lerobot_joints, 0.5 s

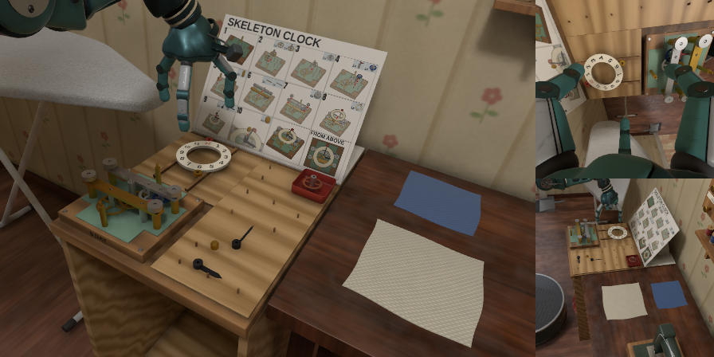R joints -34 27 67 -31 -68 -128, 521 233 931, 0 -1 -100, -97 23 0, 125, tips 0 -71 152, 61 35 152, -62 36 153. Torso joints 831. Base. Camera 169 -356 1263, 56 59 -58, 76 -64 9
{"j1.pos": -34.1, "j2.pos": 27.0, "j3.pos": 67.3, "j4.pos": -31.1, "j5.pos": -68.3, "j6.pos": -127.9, "grip.pos": 85, "thumb_x.pos": 0.0, "thumb_y.pos": -71.4, "thumb_z.pos": 152.4, "index_x.pos": 61.0, "index_y.pos": 35.2, "index_z.pos": 152.4, "middle_x.pos": -61.5, "middle_y.pos": 35.5, "middle_z.pos": 152.5, "t1.pos": 831.3, "forward.pos": 0.0, "left.pos": 0.0, "turn_left.pos": 0.0}

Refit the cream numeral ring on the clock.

{"j1.pos": -31.7, "j2.pos": 37.5, "j3.pos": 50.8, "j4.pos": -13.4, "j5.pos": -49.7, "j6.pos": -159.2, "grip.pos": 89, "thumb_x.pos": 0.0, "thumb_y.pos": -73.9, "thumb_z.pos": 152.2, "index_x.pos": 63.5, "index_y.pos": 37.1, "index_z.pos": 152.1, "middle_x.pos": -64.3, "middle_y.pos": 37.0, "middle_z.pos": 152.2, "t1.pos": 831.2, "forward.pos": -0.1, "left.pos": 0.0, "turn_left.pos": 0.0}
